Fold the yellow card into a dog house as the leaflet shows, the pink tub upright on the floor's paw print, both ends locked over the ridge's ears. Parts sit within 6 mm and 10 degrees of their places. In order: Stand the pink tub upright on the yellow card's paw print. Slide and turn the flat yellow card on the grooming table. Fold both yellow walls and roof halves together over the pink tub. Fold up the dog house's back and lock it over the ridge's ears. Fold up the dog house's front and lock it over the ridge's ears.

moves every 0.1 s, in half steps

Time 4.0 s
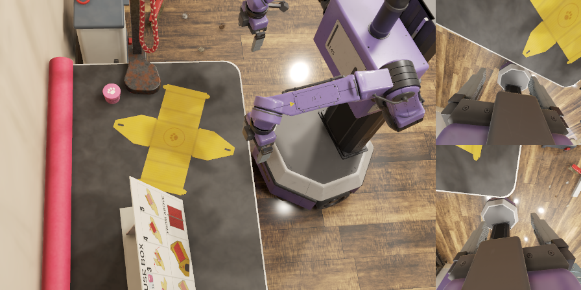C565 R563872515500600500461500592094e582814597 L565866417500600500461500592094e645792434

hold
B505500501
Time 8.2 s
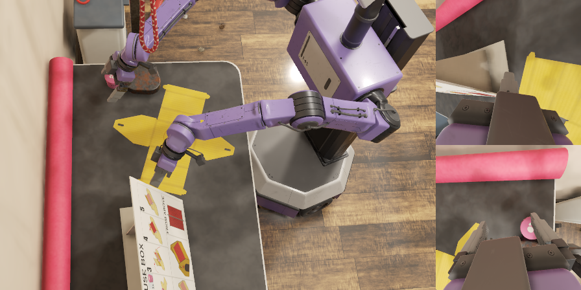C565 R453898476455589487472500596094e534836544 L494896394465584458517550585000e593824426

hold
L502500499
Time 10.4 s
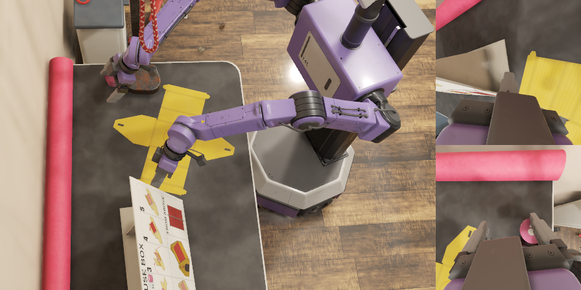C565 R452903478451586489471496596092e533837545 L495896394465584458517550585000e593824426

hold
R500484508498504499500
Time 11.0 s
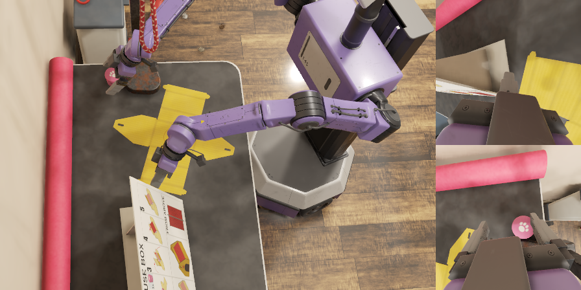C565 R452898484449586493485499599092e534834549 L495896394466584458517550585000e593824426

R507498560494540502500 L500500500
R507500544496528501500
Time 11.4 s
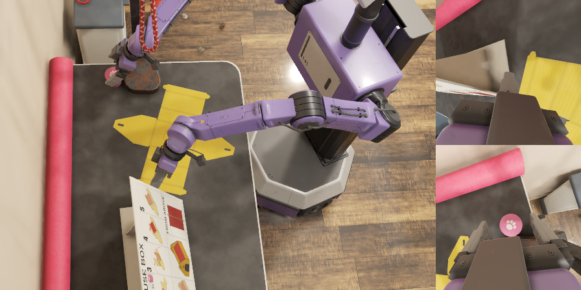C565 R453898491448585499500501600092e535831553 L495896394466584458517550585000e593824426

hold
hold
hold
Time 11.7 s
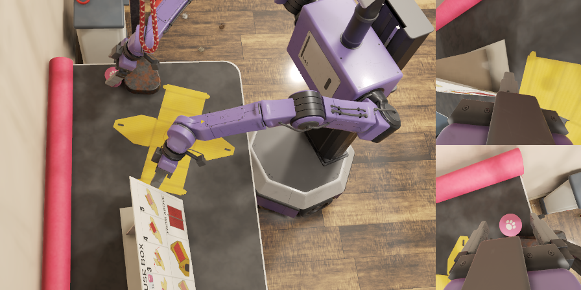C565 R453898491448585499500501600092e535831554 L495896394466584458517550585000e593824426

R496526501
R490552503
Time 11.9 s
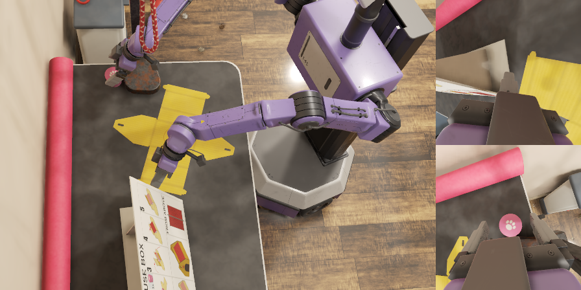C565 R453900492448585499500501600092e535831553 L495896394466584458517550585000e593824426

R488570503
R488566503501500502500
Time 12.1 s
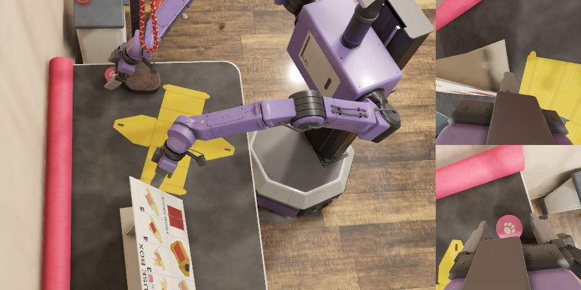C565 R452907492448585499500501600092e534833552 L495896394466584458517550585000e593824426

R492548502e492526494
R498532501
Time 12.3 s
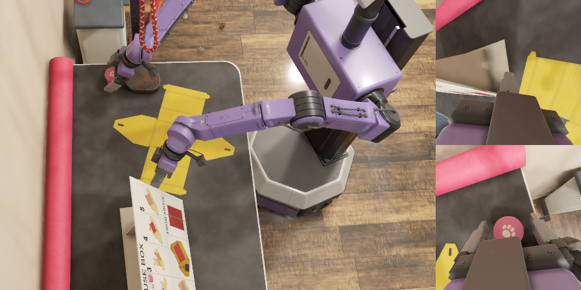C565 R451911492447585500500501600092e534835551 L495896394466584458517550585000e593824426

hold
R500506500
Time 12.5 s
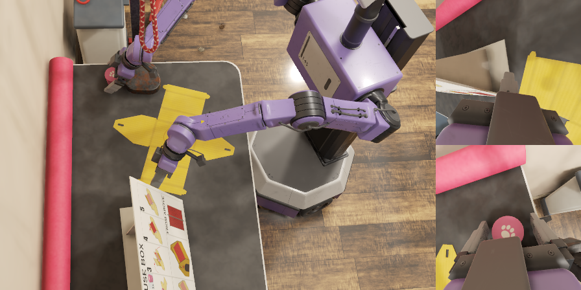C565 R451912492447585500500501600092e533837551 L495896394466584458517550585000e593824426

hold
R500500500500500500461
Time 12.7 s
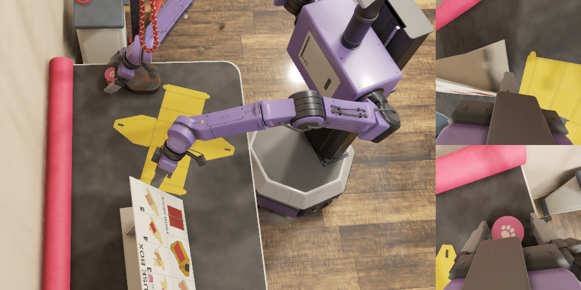C565 R451912492447585499500501600088e533837551 L495896394466584458517550585000e593824426

hold
hold
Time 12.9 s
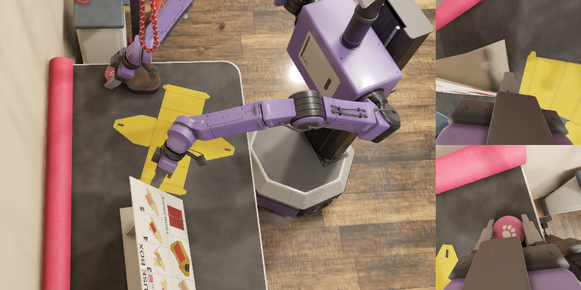C565 R451912492447585500500501600056e533837551 L495896394466584458517550585000e593824426

hold
R500496500
R501476498
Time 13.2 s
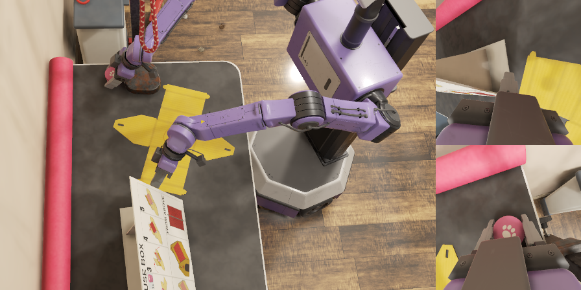C565 R451912492447585500500501600056e533837551 L495896394466584458517550585000e593824426

R502450491
R512422478500496500500
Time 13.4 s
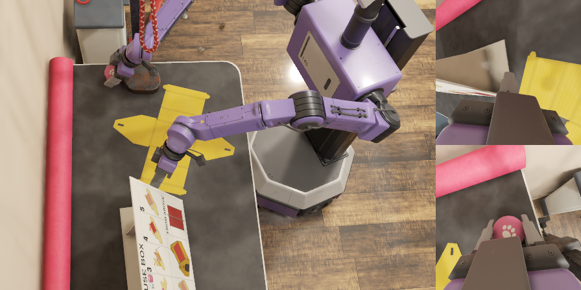C565 R451907491447585499500501600056e534835551 L494896394466584458517550585000e593824426

R529412463500492500500
R554432441500484500500e513464500
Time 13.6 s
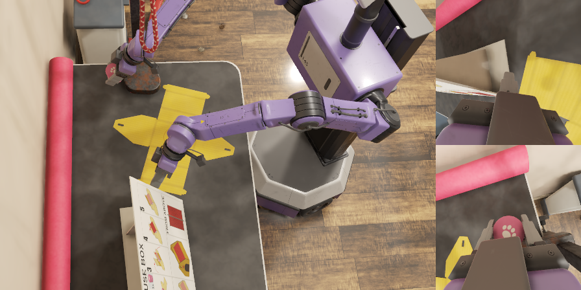C565 R454900488447585498497501600056e535832551 L495896394466584458517550585000e593824426

R576464424500478500500e510472497
R589490414500474500500e508480491
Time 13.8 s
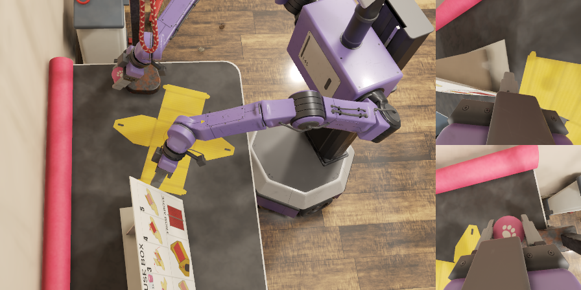C565 R461897481447585494491501600056e536829551 L495896394466584458517550585000e593824426

R597500409500472500500e508480483
R598502407500472500500e508482477
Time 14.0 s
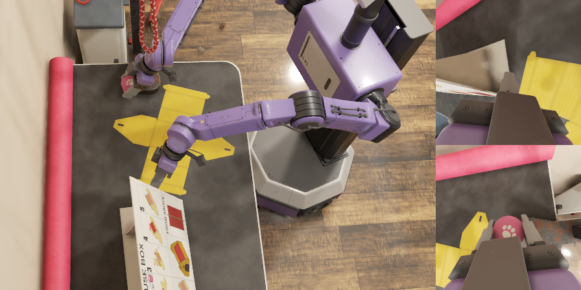C565 R469897473448585490482501598056e536827550 L495896394466584458517550585000e593824426

R598502407500472500500e506484471
R598504407500470500500e507486467
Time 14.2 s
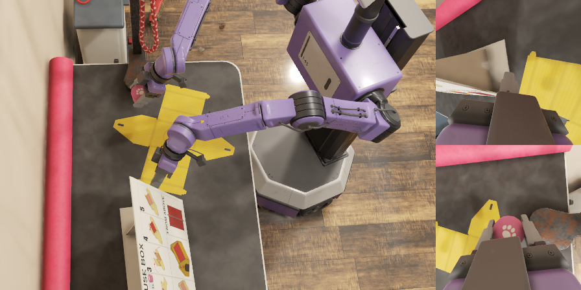C565 R477897465449585486474501597056e537826548 L495896394466584458517550585000e593824426

R598504409500470500500e508486462
R598504407500470500500e507492458
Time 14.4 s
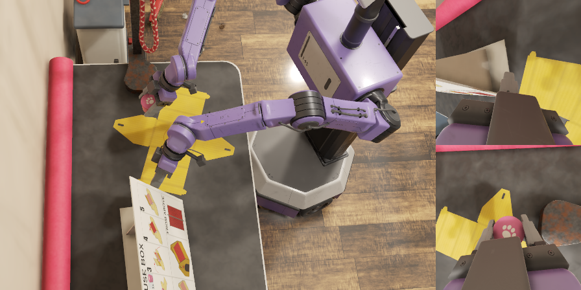C565 R485898458450585481466500594056e538825545 L495896394466584458517550585000e593824426

R598504409499472498500e507494454
R593516412499470498500e506502455
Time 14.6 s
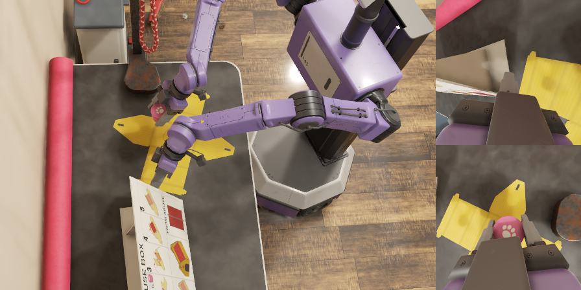C565 R494898450452585477458501591056e538824541 L495896394466584458517550585000e593824426

R585530421499470498500e502510456
R563546444500474500500e496518466
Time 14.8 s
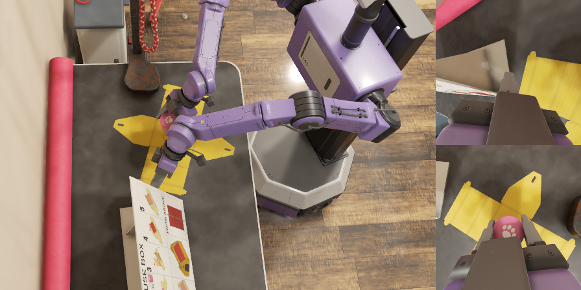C565 R501901443455585473450500587056e539824537 L495896394466584458517550585000e593824426

R538554466498480501500e491524478
R514540485
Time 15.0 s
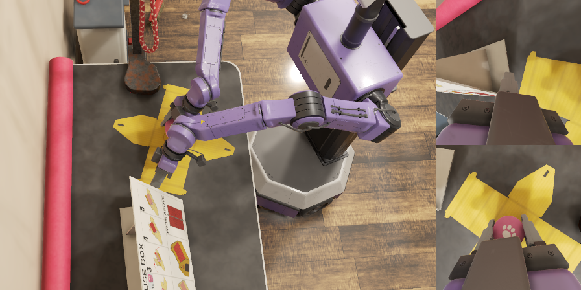C565 R504906441456585471445501584056e538826534 L495896394466584458517550585000e593824426

R505524496
R502506499500498500500
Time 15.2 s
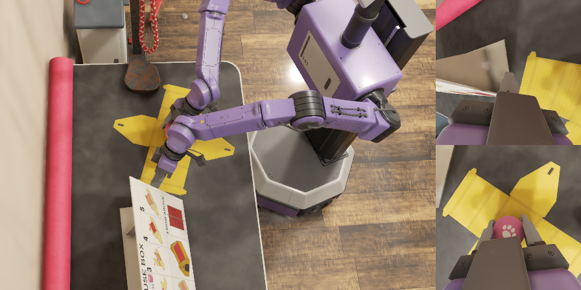C565 R504907440456585470445501583056e538827534 L494896394466584458517550585000e593824426

hold
hold
hold
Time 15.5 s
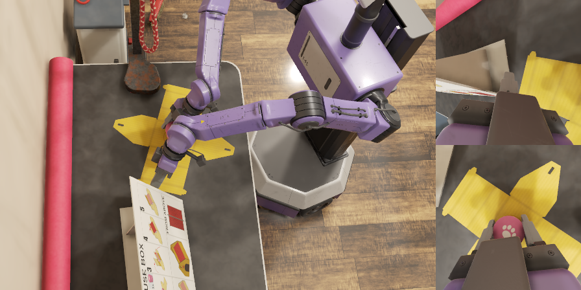C565 R504907440456585470444501583056e538828534 L495896394466584458517550585000e593824426

R499510498
R499522498
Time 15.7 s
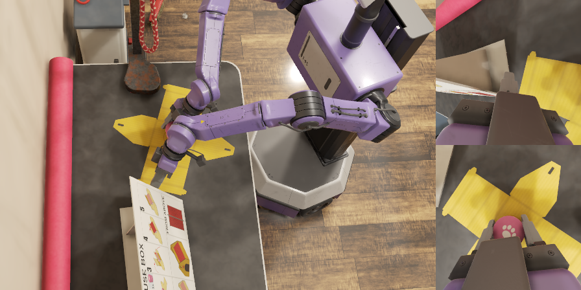C565 R504908440456585470444501583056e538828534 L495896394466584458517550585000e593824426

R499524498
R499518498
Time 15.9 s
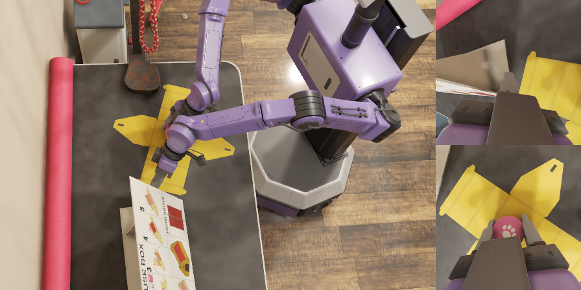C565 R504910440456585470444501583056e538829533 L495896394466584458517550585000e593824426

hold
R500502500500500500539
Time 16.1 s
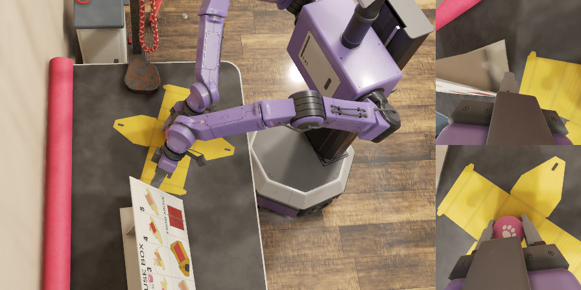C565 R504911440456585470444501583056e537829532 L495896394466584458517550585000e593824426

hold
hold
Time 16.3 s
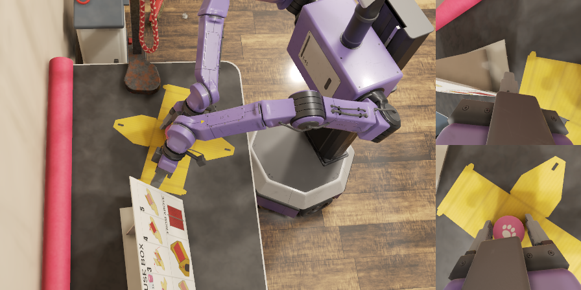C565 R504911440456585470444501583087e537829532 L495896394466584458517550585000e593824426

hold
hold
hold
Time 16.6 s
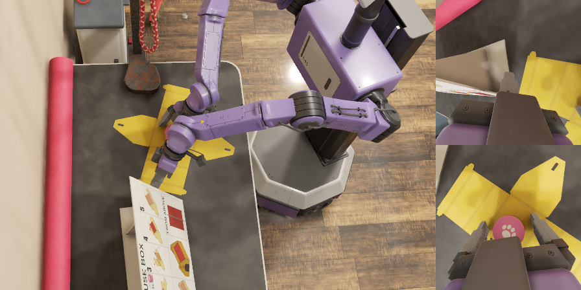C565 R504911440456585470444501583094e537829532 L495896394466584458517550585000e593824426

R505474503
R509448508e506478521
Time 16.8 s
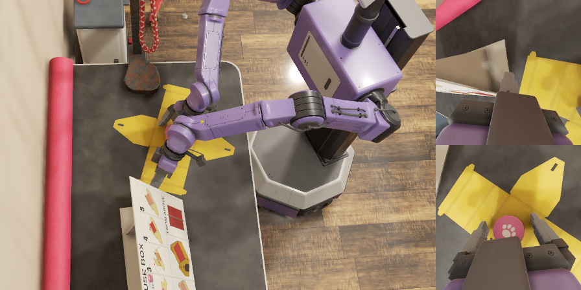C565 R504909440456585470444501583094e538829532 L494896394466584458517550585000e593824426

R514424521499504498500
R517422537500508494500
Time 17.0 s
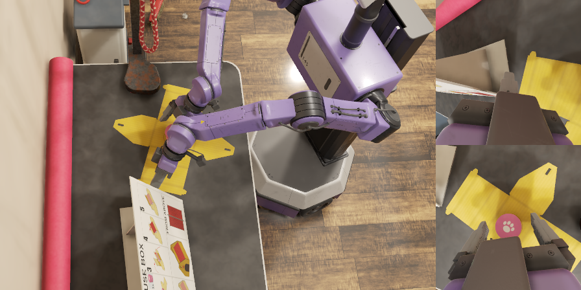C565 R505903442456585470445501584094e538826535 L495896394466584458517550585000e593824426

R516442554502518487500
R514472569505528480460
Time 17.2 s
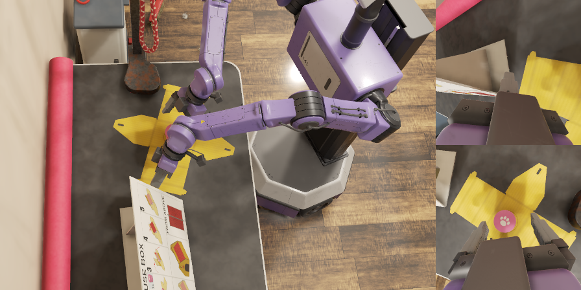C565 R507898447458587473450503586093e540822539 L495896394466584458517550585000e593824426

R513498580507536475460e504486543
R512508586507538473460
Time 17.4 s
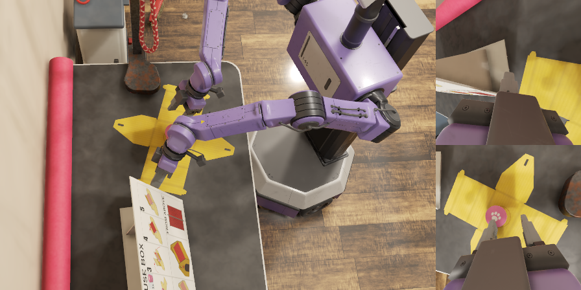C565 R508898453462590479459504591054e540820543 L495896394466584458517550585000e593824426

R512512590506540471460
R514514592506540471460
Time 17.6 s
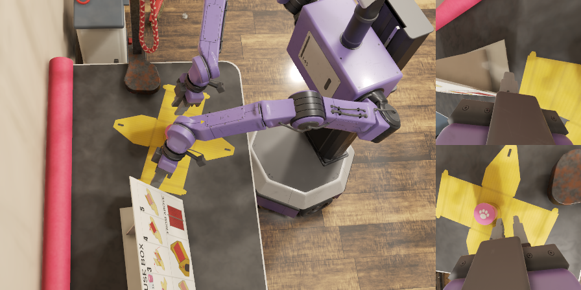C565 R509899461467593484470506595013e540820547 L495896394466584458517550585000e593824426

R514514592506540471478
R516514589507538473500e504498551
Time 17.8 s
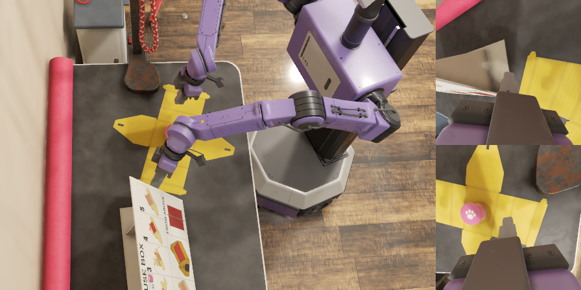C565 R510900469473596489482506598000e541819551 L495896394466584458517550585000e593824426

R514514590507538473500e503504553
R514516590507538473500e503506553 L500504500
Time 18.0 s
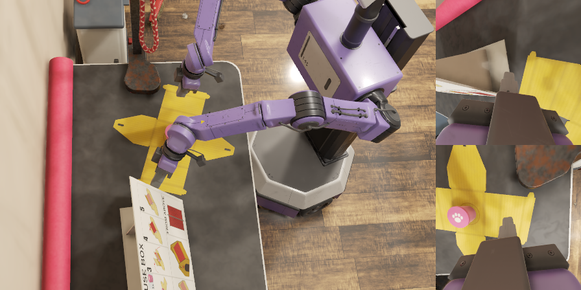C565 R511901476480598493493506600000e541819556 L495896394466584458517550585000e593824426

R514518585506540471500e504508549 L500522500
R515524579507538473500 L502542499
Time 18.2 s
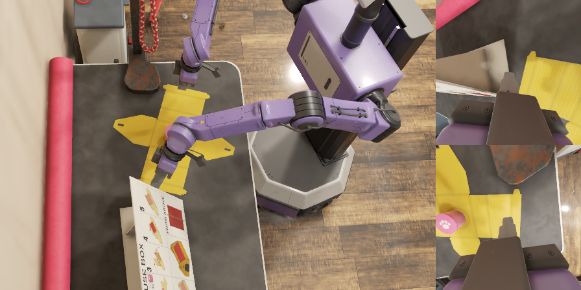C565 R512902483487599496505504600000e542819560 L495898394466584458517550585000e593824426

R511540568506532477500 L502566499
R508556556505524482500 L503578497
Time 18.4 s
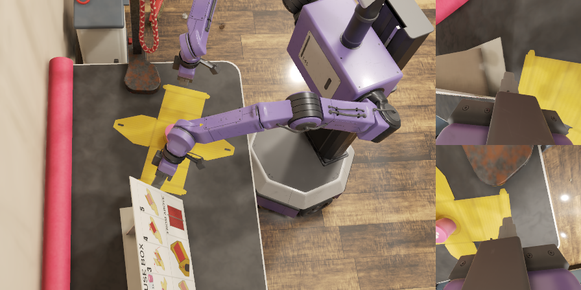C565 R513905489493600499515502599000e542820564 L495903394466584458517550585000e592826426

R506562536 L501572498
R504558520e488524503 L502558499
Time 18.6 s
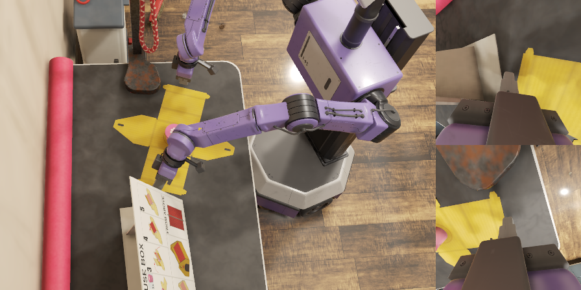C565 R513911492497600500519501598000e541822565 L495910393466584458517550585000e590829426

R502542508e489520499 L502538499
R502526501 L502522499
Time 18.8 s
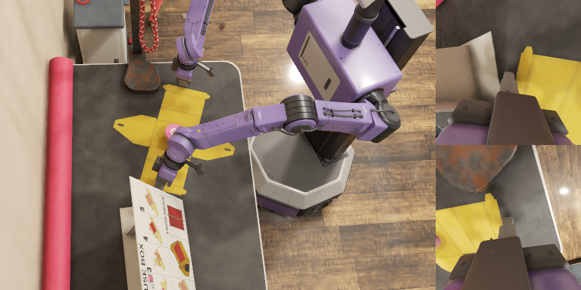C565 R514915493497600500519500598000e540824565 L495913393466584458517550585000e590831426

hold
R500504500 L500504500
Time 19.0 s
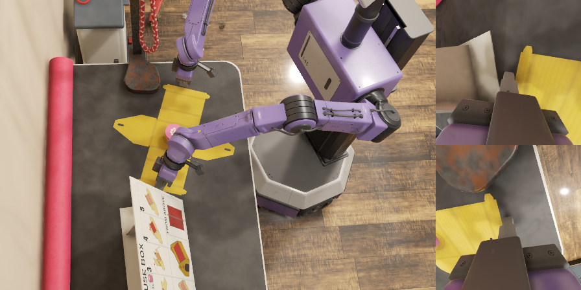C565 R514915493496600500519501598000e540825565 L495913393465584458517550585000e589831427

hold
hold
R499502496 L499504504
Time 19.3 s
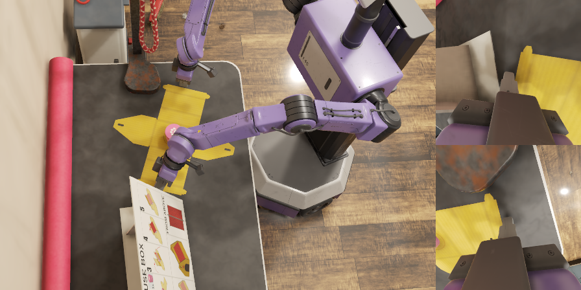C565 R514915493496600500519501598000e540825565 L495913393465584457517550585000e589832427

R498502492 L498502509
R497502490500502500500 L499502511
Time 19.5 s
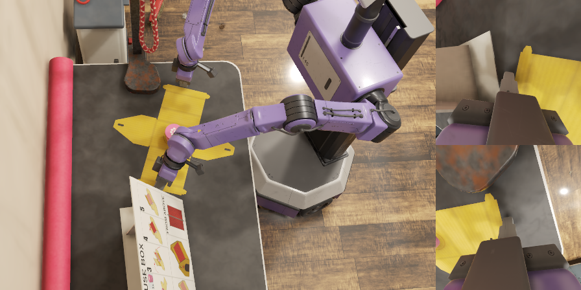C565 R514915492497600500519500598000e540825564 L495913394465584457517550585000e589832427

R497502490 L501502512e501496498
R498502494500500500500 L506502507e504492493
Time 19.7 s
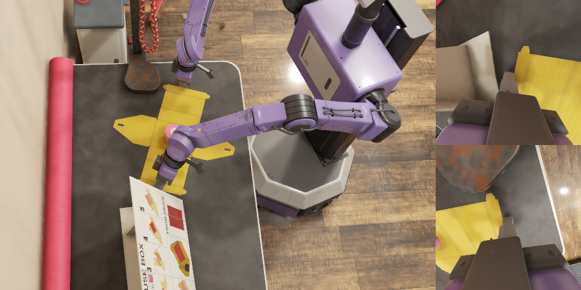C565 R513915492497600500519500598000e540824564 L495913395465584457517550585000e589831427

R499502496500496500500 L514502504500496500500e506488492
R499502502500492500500 L525502501500492500500
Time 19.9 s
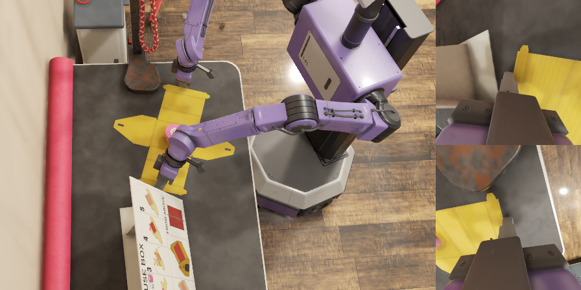C565 R513915492497600501518500598000e540825563 L496913395466583457516550585000e590830426

R500502506498488501500 L540502501502488499500
R501502510498484501500 L557502504502484499500e519456501
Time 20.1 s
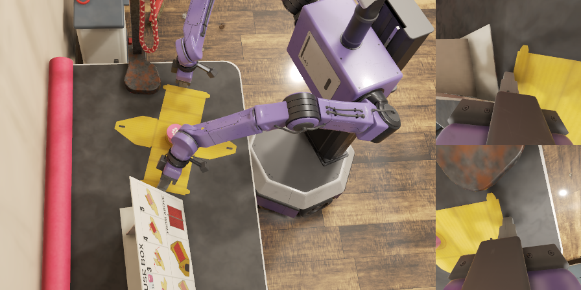C565 R513915492497600500515501599000e540825564 L499913395467583456512550586000e591828427

R501502512500480500500 L571502507502480499500e524450497
R504502513500478500500 L584502509499476498500e527448500
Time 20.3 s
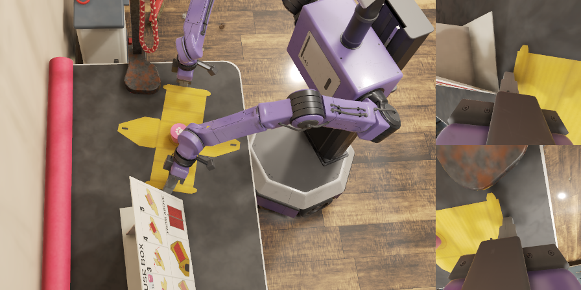C565 R514915493497600500509501600000e540825565 L505913395469583454507550586000e593824427

R504502513500474500500 L591504511499474498500e530446504
R504502513501472502500 L598504513501472498500e532448509
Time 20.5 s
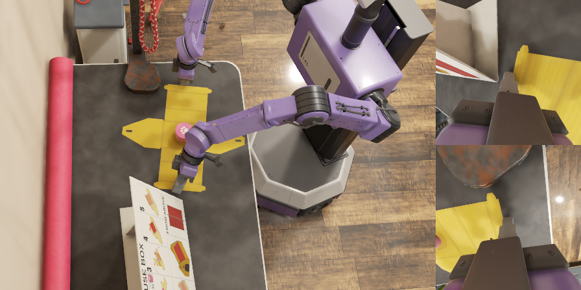C565 R514915494497600499501501600000e540826567 L513913396473583452501551586000e595819427

R503502512501472502500 L603504516501472498500e533448507
R505502509500472500500 L603504518501472498500e534452509
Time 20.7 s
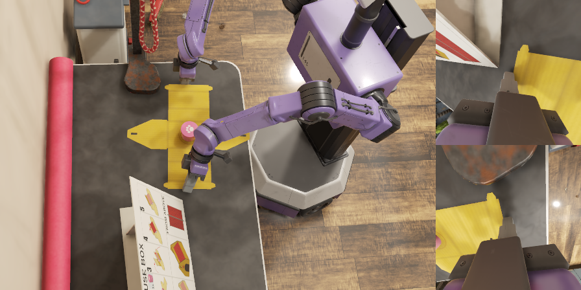C565 R514915495496600499493500600000e540827568 L521913397477583450494550586000e598815428

R504502507500472500500 L601504518501472498500e533456505
R506502505500474500500 L595504518501472498500e529464508
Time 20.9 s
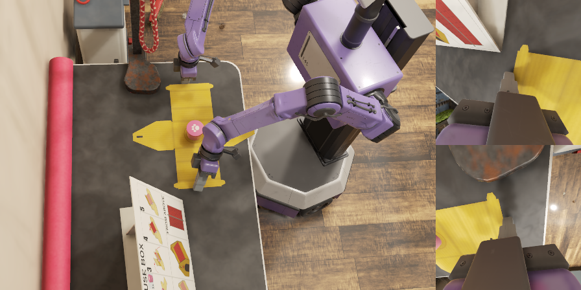C565 R514915495497600499485501599000e540827570 L529913399481583448487550585000e601811429

R505502503500476500500 L587504519501474498500e526468511
R504502501500480500500 L576504518501478498500e523476506
